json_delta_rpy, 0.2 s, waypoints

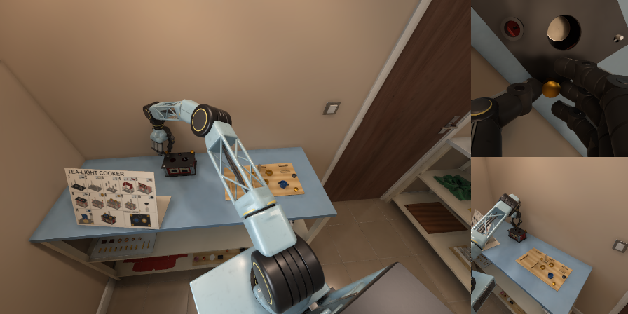R 945 170 997, -3 5 -100, -48 87 5, 19, tips 0 -20 176, 30 14 177, 0 22 179, -30 14 177. Base. Camera 13 166 1757, 63 -33 -70, -46 -89 0

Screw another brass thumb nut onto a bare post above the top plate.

{"arm": {"position": {"x": -2.1, "y": -0.5, "z": 0.7}, "rotation": {"roll": 0.0, "pitch": 0.0, "yaw": -40.3}, "grip": 0.03, "thumb": {"thumb_x": 0.0, "thumb_y": 5.6, "thumb_z": -1.8}, "index": {"index_x": 0.0, "index_y": 0.3, "index_z": -0.7}, "middle": {"middle_x": 0.0, "middle_y": -9.6, "middle_z": -3.0}, "ring": {"ring_x": 0.0, "ring_y": -0.2, "ring_z": 0.0}}, "base": {"forward": 0.1, "left": 0.0, "turn_left": 0.0}}
